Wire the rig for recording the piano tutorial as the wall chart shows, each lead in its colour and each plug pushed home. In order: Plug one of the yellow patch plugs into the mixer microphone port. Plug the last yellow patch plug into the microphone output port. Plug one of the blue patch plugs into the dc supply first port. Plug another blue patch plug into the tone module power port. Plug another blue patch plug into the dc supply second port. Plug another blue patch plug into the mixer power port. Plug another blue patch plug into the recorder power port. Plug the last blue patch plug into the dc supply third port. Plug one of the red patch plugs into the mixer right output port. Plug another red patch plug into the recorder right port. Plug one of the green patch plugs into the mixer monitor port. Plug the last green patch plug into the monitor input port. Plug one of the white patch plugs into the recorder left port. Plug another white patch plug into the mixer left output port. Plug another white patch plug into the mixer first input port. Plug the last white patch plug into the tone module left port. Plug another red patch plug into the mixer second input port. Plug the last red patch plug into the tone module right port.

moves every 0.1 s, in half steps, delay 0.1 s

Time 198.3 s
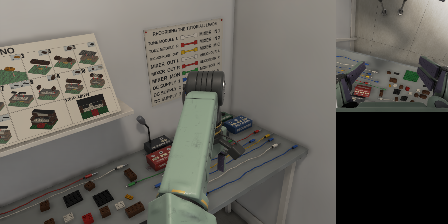C526 R518603364500600500433500426120e501575282

hold
B500498500
B501494499
B503487498
B504480497
B505474496
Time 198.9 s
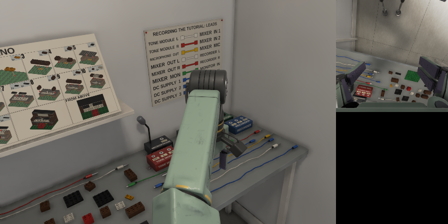C526 R520603367500600500432500426120e502575284

B506469495
B507465495
B508461495
B508460494
B508459493
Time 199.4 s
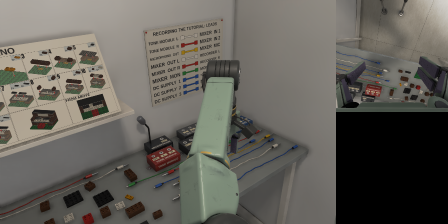C526 R531603385500600500431500428120e512575301

B508458494
B508459494
B508461494
B507465495
B506469496
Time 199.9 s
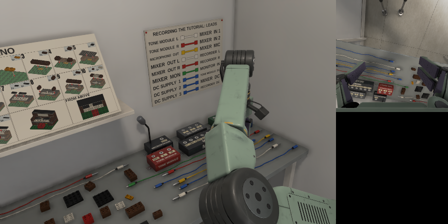C526 R545603405500600500429500429120e524575322

B505473496
B504479496
B503485498
B502493499
hold
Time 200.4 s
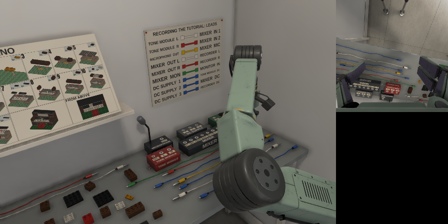C526 R553603416500600500429500430120e531575335

hold
hold
hold
R492504510500492500500
R481510520499480502460
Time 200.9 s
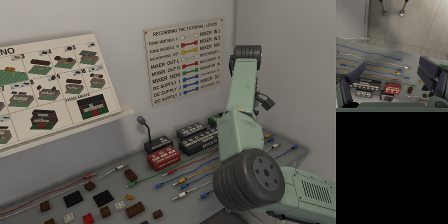C526 R553603416500600500429500430120e531575335

R464520535498464504460
R449526550500450506460
R437532562500438506460e491500546
R428538572500428506460e485508561
R424542577501426507460e479522571
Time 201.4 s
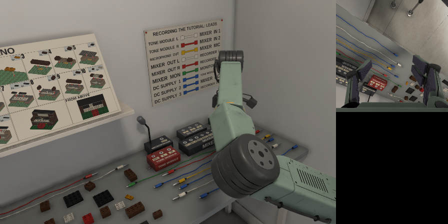C526 R540609428497600498465497407093e532573342

R427540576501426509460e487516573
R428540574501424509460
R428540572501428509460
R436544564501436509460
R448550552501448507500
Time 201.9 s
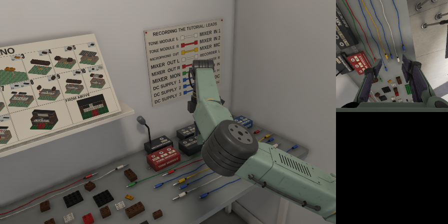C526 R521620448494600493530495405047e529576362

R463554536500462504500
R478552521501478503500
R492540510501492503500
R498528504
R502514501
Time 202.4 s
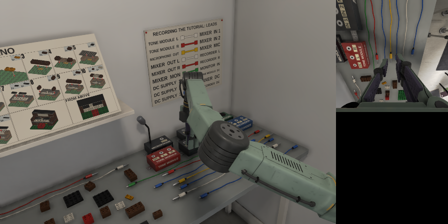C526 R514632455493599491552496415021e528581371

hold
hold
hold
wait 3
R494514498
R490530493
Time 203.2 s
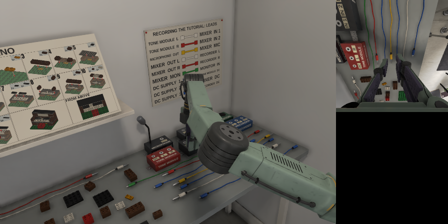C526 R515633455493599491552496415021e528581370

R481556490
R472576484
R469588480
R470584483
R478566486
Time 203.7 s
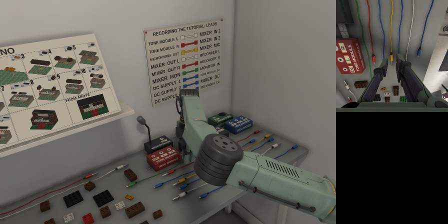C526 R509649452493599491552496415021e524588367

R486540492
R493518495
R498506499
hold
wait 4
R500508500
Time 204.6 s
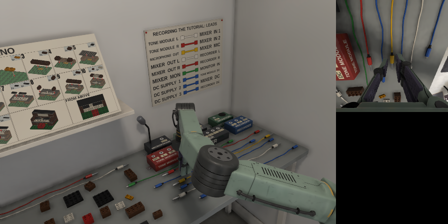C526 R506659450493599491552496415021e522593365

R500518500500498500500
R501530498
R501538498502498501500
R501538498502498501500
R501534498
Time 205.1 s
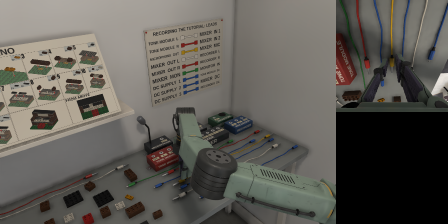C526 R506664449493599492553497415021e521596365

R500524500500498500500
R498514499
R500506500
R500504500
hold
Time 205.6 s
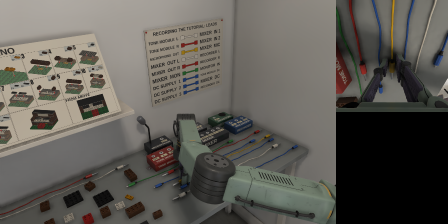C526 R506670449493599492554497416021e521598365

hold
R500502500
R500500500
hold
R500500500500500500487
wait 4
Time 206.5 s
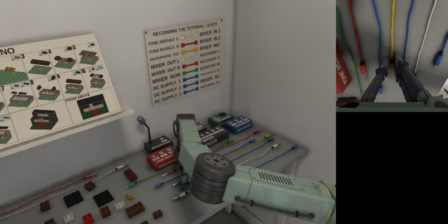C526 R506670449493599492554497416014e521598365

hold
hold
hold
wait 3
R500496500
R500486500
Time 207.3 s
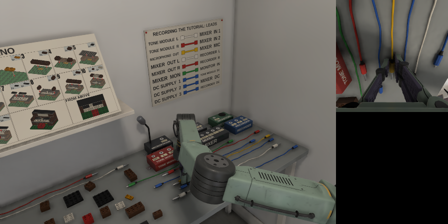C526 R506670449493599492554497416013e521598365

R500466500
R500444500
R502422501503498497500
R502412505508494490500
R504422510516488483500
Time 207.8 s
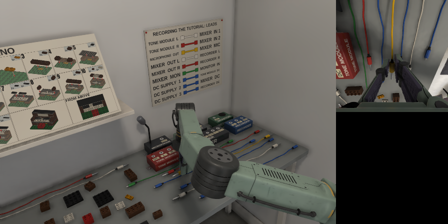C526 R506656450494600494555498416013e522593364

R507438518523482475500
R511458524533476464500
R513470531542470457500
R514478534545466454500
R513476536549464451500
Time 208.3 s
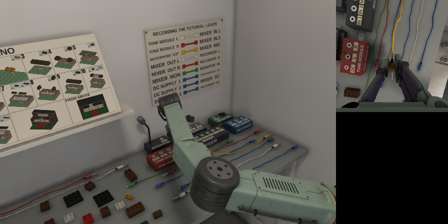C526 R509643456521595523571501430013e521596357

R513476536549466451500
R512476533548466453500
R514476534548466453500e499588445
R513474536548466453500
R510476537549466451500
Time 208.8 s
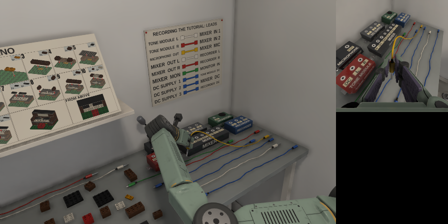C526 R512636465542561567588491454013e518617343

R510478537549466451500
R511480535546466452500
R512482533545468456500
R512484538542468461500
R514484545540464462500
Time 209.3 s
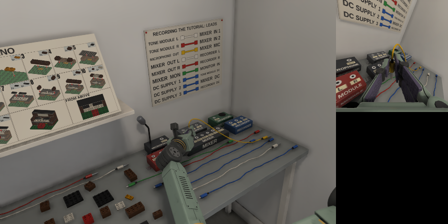C526 R515630474532511594591468473013e523645334

R516482550532464470500
R520484556525464476500
R522486561521464481500
R525490560518464484500e455386540
R525496560510464491500e456364564
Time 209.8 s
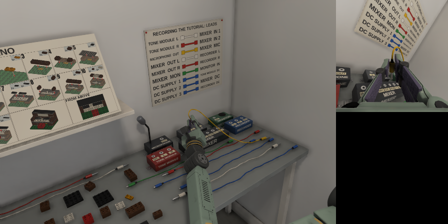C526 R519626488499482598587451491013e524650337

R520504561497462501500e466360586
R519508558482462516500
R518514555467462527500
R519516553456462533500
R517518553450462537500
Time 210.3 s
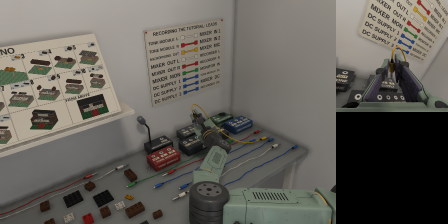C526 R524627503469490595589462525013e518615358

R516524544455466535500e540406606
R512532533462474528500e533460586
R510550524472482521500
R509558515481490514500
R507558505
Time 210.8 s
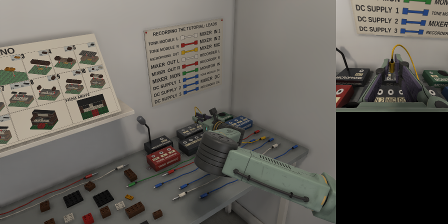C526 R527637512448509585585497553013e526594383

R503550499497498501500
R501534498
R502518501
hold
R500502500
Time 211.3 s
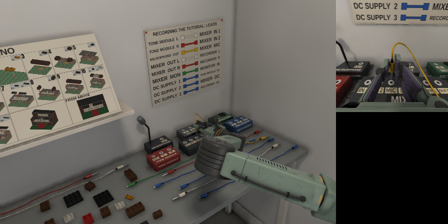C526 R528646513446511584584500554013e526600387

hold
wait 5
R500502500502500501500
R498506499
R498510499504500500500
R499512497
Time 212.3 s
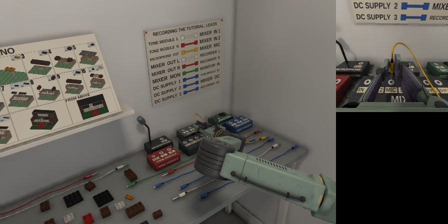C526 R528647513446510584584500554013e526601388

R499512497503502499500
R498510499
R498510499
R500510500
R500510500
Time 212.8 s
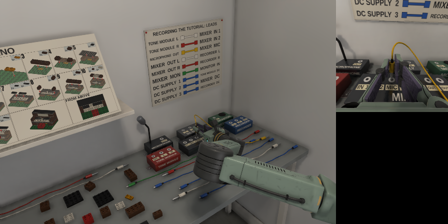C526 R527650512447508584585498553013e525604387

R499510502
R500512500
R500512500
R500512500
R500512500
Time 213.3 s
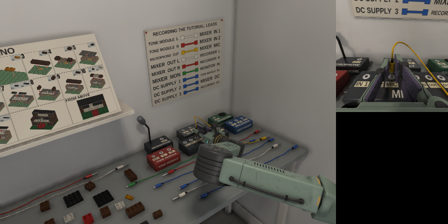C526 R527652512447508584585498553013e525606388

R500514500
R500518500e503502508
R500518500e503502508
R500514500e499506502
R499518502e499510502
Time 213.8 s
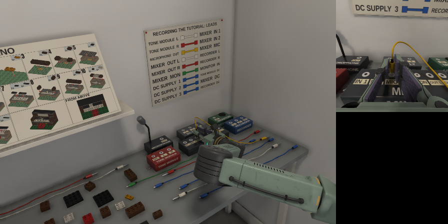C526 R527654512447507584585498553013e525607389

R497522501496500498500
R497524501494500498500
R497526501493500495500
R500522500
R500520500494500498500
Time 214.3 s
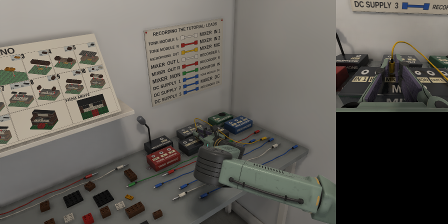C526 R527657512447509584585498553013e525609389

R500522500
R497524501493500495500
R497526501
hold
R499504502500500500500
